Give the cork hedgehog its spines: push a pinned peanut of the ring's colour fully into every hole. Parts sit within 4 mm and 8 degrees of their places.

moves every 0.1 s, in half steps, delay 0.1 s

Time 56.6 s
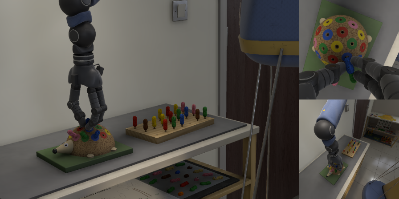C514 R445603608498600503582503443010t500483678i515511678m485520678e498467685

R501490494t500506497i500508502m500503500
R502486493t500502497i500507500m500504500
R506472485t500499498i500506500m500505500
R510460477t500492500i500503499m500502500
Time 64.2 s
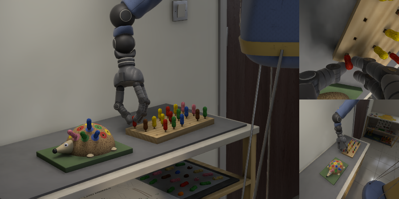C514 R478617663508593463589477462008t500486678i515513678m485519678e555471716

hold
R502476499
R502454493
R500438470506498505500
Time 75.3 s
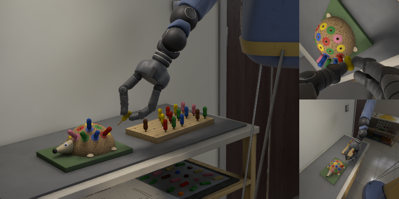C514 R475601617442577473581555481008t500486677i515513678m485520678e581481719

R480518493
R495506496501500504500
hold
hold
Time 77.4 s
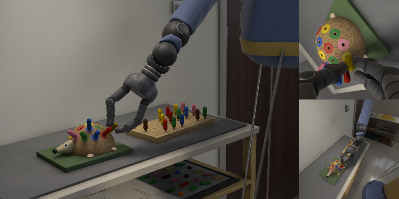C514 R466609617439576478579558480011t500485677i515516679m485521678e570486717

R535470494499500498500m500502500
R554456502498500491500i500502499m500498500
R568452514497500482500t500497500m500496500
R570462533497498472500t500497500
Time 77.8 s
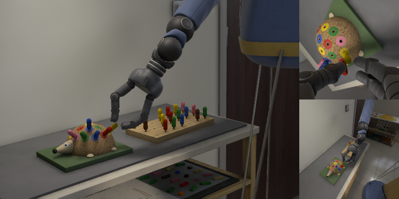C514 R474602617442578477581554479016t500482677i515518678m485522678e580480719

R567476550495498466500i500501500
R558488557495500464500
R552494559494500462500e521460504
R549496558496500461500
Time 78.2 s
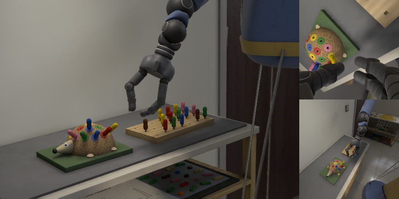C514 R489599629463589473592531477018t500479677i515519678m485520678e588471720

R548498557496498461500
R548502557496498461500
R546504558496500461500
R545508561496500461500
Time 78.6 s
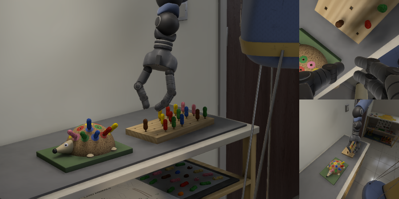C514 R499599642487594470597506477018t500479677i515519678m485520678e589467721

R548514561494498462500
R548520561495498466500e477496500
R544526555497500472500e474500499
R533530540500500480500e474504499
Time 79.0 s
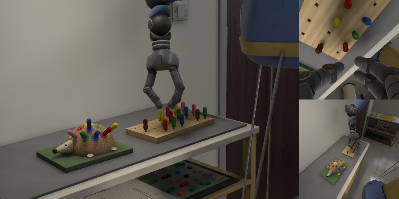C514 R508603653507594466596485478018t500479677i515519678m485520678e585467721

R522532523500500487500
R510520510
hold
hold
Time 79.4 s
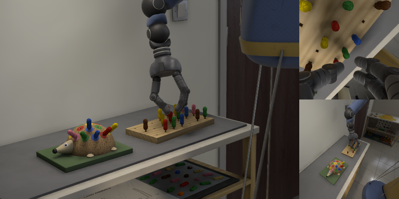C514 R512609658514593465595477478018t500479677i515519678m485520678e583468720

hold
R500512497500498497500
R500528497
R499538496
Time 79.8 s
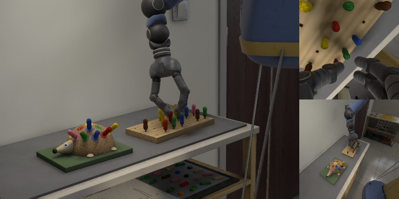C514 R512611658516593466595476479018t500479677i515519678m485520678e580469720

R502536496
R503520498
hold
hold
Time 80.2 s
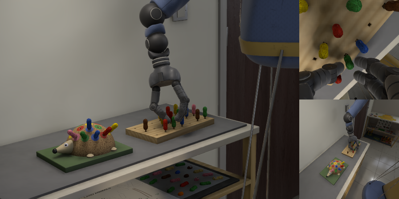C514 R512617658516593466595476479018t500479677i515519678m485520678e578471720

hold
Rt500507500i500491500
Ri500490498
Ri500489498
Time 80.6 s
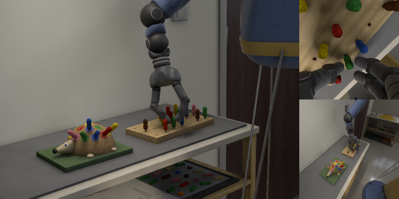C514 R512617657516593466595476479011t500483677i515514678m485520678e578471720

Rt500504499i500489496
Rt500506498i500487495
Rt500508497i500486494
Rt500511496i500486493
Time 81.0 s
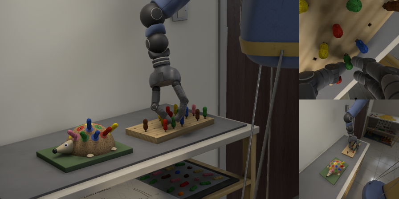C514 R512617658516593466595476479010t500483678i515512677m485520678e578471720

Rt500513495
Rt500515494i500486493
hold
hold
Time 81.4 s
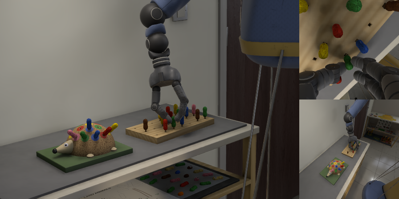C514 R512617658516593466595476479008t500485677i515513677m485520678e578471720

R500476497
R499452496
R493426490501504504500e528474504
R484416482502506506500
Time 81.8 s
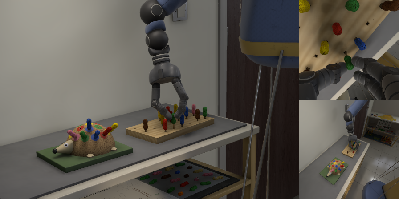C514 R511611657515593466595476478008t500486677i515513677m485520678e582468720

R465416466503510510500
R447428450504512515500
R432446439503514518500
R428462434503514520500
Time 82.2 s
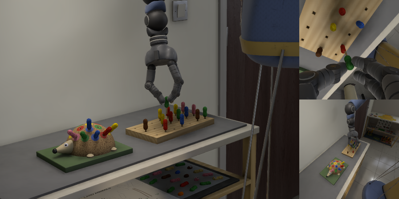C514 R503595650504594467595486471008t500486677i515513677m485520678e584465721

R425474429504516522500e469498498
R423482427504516522500
R421490427502516523500
R422496426502516523500
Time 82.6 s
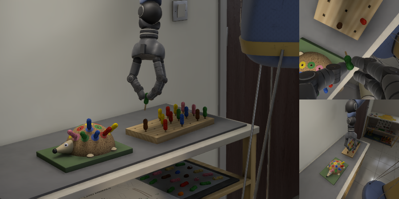C514 R486590635487595470592500460008t500486677i515513677m485520678e574465720

R421500427504516522500
R421504431503516520500e429520485
R426510438503512518500e429520485
R435512446502510513500e436524485
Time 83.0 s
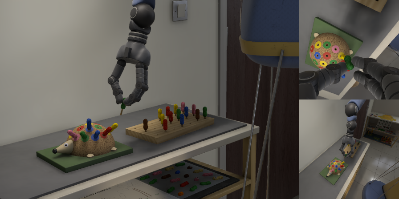C514 R469591621471592475586514451008t500486677i515513677m485520678e558469717

R449516458502506509500e449526486
R462516473500504507500e466518488
R481510484
hold
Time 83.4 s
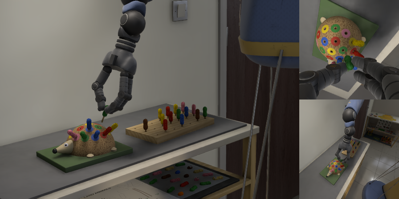C514 R458594614465591477583519447008t500486677i515513677m485520678e549473714

hold
hold
R496504498
R492510499502502499500
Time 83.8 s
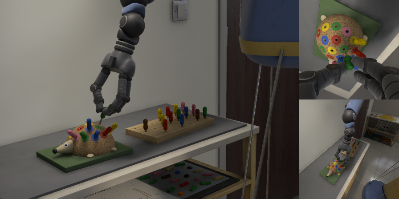C514 R458594614464590477583519447008t500486677i515513677m485520678e548473714

R493512500
R496512501
R496514501
R496516501
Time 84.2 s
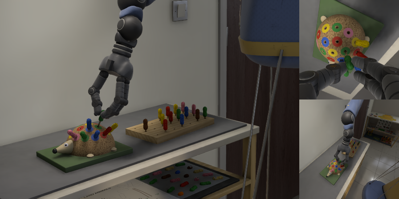C514 R457598614465591478582519447008t500486677i515513677m485520678e547475713

R491522502
R490526503
R491520502
hold
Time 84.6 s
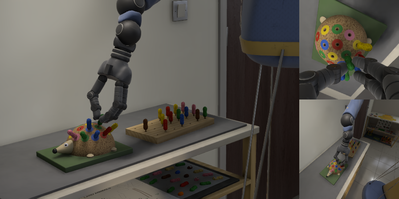C514 R455602615465591478582519447007t500487676i515514677m485520678e546477712

hold
R499504498501500502500t500497501i500490498
Rt500496502
Rt500495502
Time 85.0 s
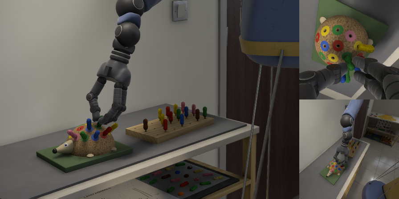C514 R455602615464591478582520447009t500486677i515514677m485520678e546477712

Rt500499501i500493498
R499496496t500502499i500500499
R499494496i500504500m500501500
R501494494t500501498i500505500m500503500
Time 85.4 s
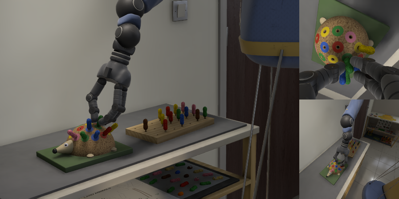C514 R455602615464591478582520447011t500482678i515512677m485520678e546477712

R504490495t500499499i500505500m500504500
R512474493m500501500
R524458495t500498500m500498500e520478507
R549464516498502494500t500497500i500502501m500497500e548474517
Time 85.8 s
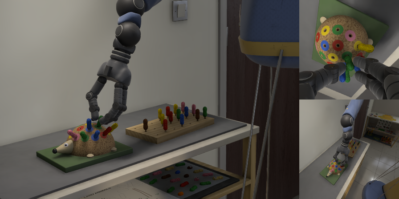C514 R457598615464591478582520447015t500482677i515517677m485522678e547475713

R574480542493504488500e581474525
R589498559490508483500
R589508566489510478500i500501500
R587516567488510474500
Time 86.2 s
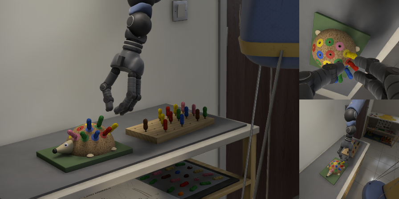C514 R471596624471592475581510443017t500479677i515519678m485520678e565471718

R586518568487510472500
R583522568487510472500
R583524568488510474500e568488507
R577526563489510478500
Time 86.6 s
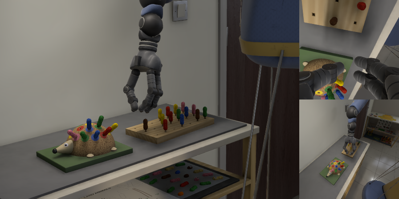C514 R489601639486594467577489437018t500479677i515519678m485520678e582469720

R569526556492508483500
R553528540496504488500
R538528527498502491500
R518518511
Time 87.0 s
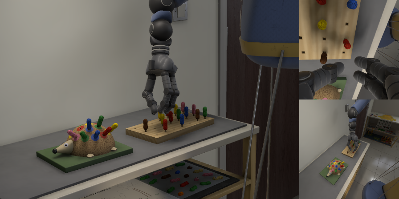C514 R502607650494593463572478434018t500479677i515519678m485520678e590469721

R507504502
hold
hold
R500512500500500500500
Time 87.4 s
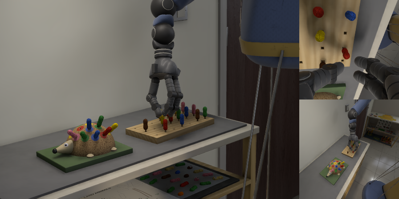C514 R504609651496593463571477434018t500479677i515519678m485520678e590470721

R500528500
R500538497
R500536497
R502520499
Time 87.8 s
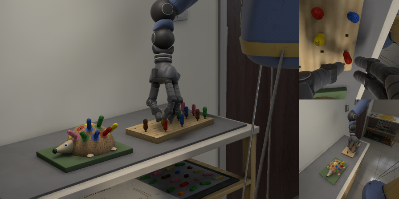C514 R504615651496593462571476434018t500479677i515519678m485520678e586472720

hold
R502496496
hold
hold
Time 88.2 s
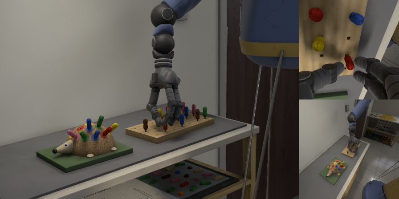C514 R504617651496593463571477434018t500479677i515519678m485520678e586473720

hold
Rt500507500i500490498
hold
Ri500490498
Rt500504499i500490498
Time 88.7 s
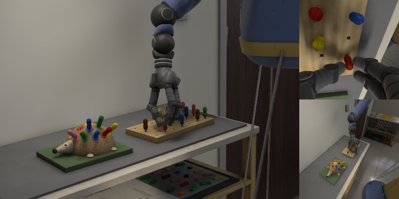C514 R504617651496593463571477434011t500483678i515513677m485520678e586473720

Rt500506498i500490497
Rt500509497i500489497
Rt500511496i500487495
Rt500513495
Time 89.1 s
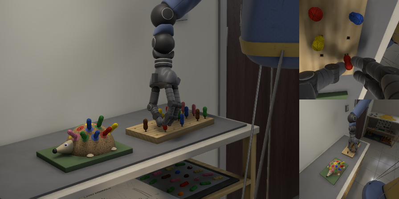C514 R504617651496593463571477434009t500484678i515512678m485520678e586473720

Rt500514494i500486494
hold
hold
R500476497
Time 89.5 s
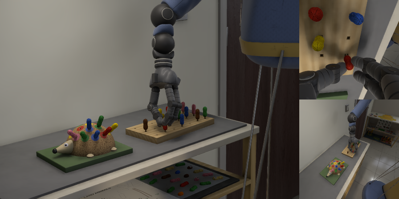C514 R504617651496593463571477434008t500485677i515513678m485520678e586473720

R496454495e514480502
R476438485502502499500
R454436472504504495500
R432444459507504492500
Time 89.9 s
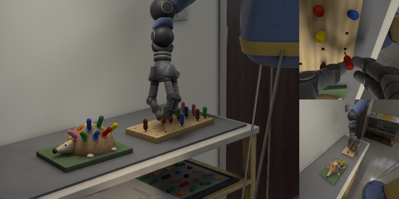C514 R501608649496593463571477433008t500485677i515513678m485520678e584469720

R420454453508504491500
R413462447510504490500
R412466449512506489500e369490478
R409468445513506488500e360488470
